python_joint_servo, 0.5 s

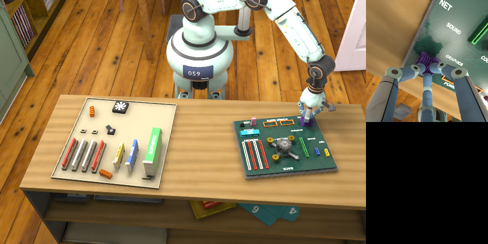R joints -48 52 74 -4 50 131, 406 463 55, 1 1 -100, 16 -99 -1, 11, tips 0 -12 145, 12 8 145, -11 8 145. Torso joints 320. Base. Camera 1474 85 1176, -67 -8 -74, -8 100 -4
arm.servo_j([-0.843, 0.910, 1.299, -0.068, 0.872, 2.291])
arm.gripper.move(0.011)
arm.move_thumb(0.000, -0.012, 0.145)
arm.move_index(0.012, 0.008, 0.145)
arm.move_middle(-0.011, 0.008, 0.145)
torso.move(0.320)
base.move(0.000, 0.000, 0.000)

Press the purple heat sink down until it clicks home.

arm.servo_j([-0.843, 0.908, 1.302, -0.077, 0.884, 2.298])
arm.gripper.move(0.020)
arm.move_thumb(0.000, 0.011, 0.131)
arm.move_index(-0.018, -0.011, 0.123)
arm.move_middle(0.018, -0.010, 0.122)
torso.move(0.319)
